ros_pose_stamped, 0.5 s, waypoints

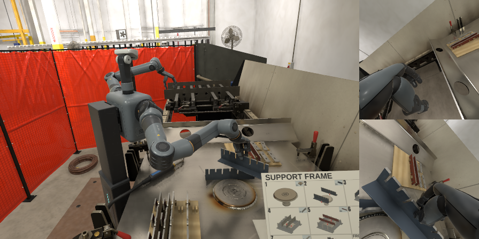R 396 -534 164, 2 -26 -96, 99 17 -3, 0, tips 18 38 123, 24 55 125, 6 53 124, -14 42 56. L 516 238 426, 0 -1 -100, -92 39 0, 45, tips 17 -16 123, 26 -78 125, 6 -77 125, -15 -78 121. Base. Camera -410 -1058 714, 58 75 -34, 78 -63 -5
right_pose: {position: {x: 0.3963, y: -0.5341, z: 0.1640}, orientation: {x: 0.639, y: 0.758, z: -0.095, w: 0.093}}
right_gripper: {position: 0.0000}
right_thumb: {thumb_x: 0.0175, thumb_y: 0.0380, thumb_z: 0.1231}
right_index: {index_x: 0.0242, index_y: 0.0547, index_z: 0.1248}
right_middle: {middle_x: 0.0056, middle_y: 0.0531, middle_z: 0.1241}
right_ring: {ring_x: -0.0135, ring_y: 0.0422, ring_z: 0.0563}
left_pose: {position: {x: 0.5157, y: 0.2385, z: 0.4257}, orientation: {x: 0.554, y: -0.832, z: 0.002, w: 0.002}}
left_gripper: {position: 0.0449}
left_thumb: {thumb_x: 0.0172, thumb_y: -0.0162, thumb_z: 0.1232}
left_index: {index_x: 0.0264, index_y: -0.0778, index_z: 0.1246}
left_middle: {middle_x: 0.0056, middle_y: -0.0773, middle_z: 0.1248}
left_ring: {ring_x: -0.0154, ring_y: -0.0781, ring_z: 0.1206}
base: {forward: 0.0000, left: 0.0000, turn_left: 0.000}

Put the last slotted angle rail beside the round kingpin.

right_pose: {position: {x: 0.2369, y: -0.6333, z: 0.1587}, orientation: {x: 0.395, y: 0.910, z: -0.060, w: 0.110}}
right_thumb: {thumb_x: 0.0207, thumb_y: 0.0648, thumb_z: 0.1104}
right_index: {index_x: 0.0232, index_y: 0.0388, index_z: 0.1178}
right_middle: {middle_x: 0.0056, middle_y: 0.0416, middle_z: 0.1176}
right_ring: {ring_x: -0.0133, ring_y: 0.0418, ring_z: 0.0570}
left_pose: {position: {x: 0.5154, y: 0.2405, z: 0.4254}, orientation: {x: 0.554, y: -0.832, z: 0.003, w: 0.002}}
left_thumb: {thumb_x: 0.0171, thumb_y: -0.0163, thumb_z: 0.1232}
left_index: {index_x: 0.0266, index_y: -0.0785, index_z: 0.1246}
left_middle: {middle_x: 0.0056, middle_y: -0.0775, middle_z: 0.1248}
left_ring: {ring_x: -0.0154, ring_y: -0.0781, ring_z: 0.1204}
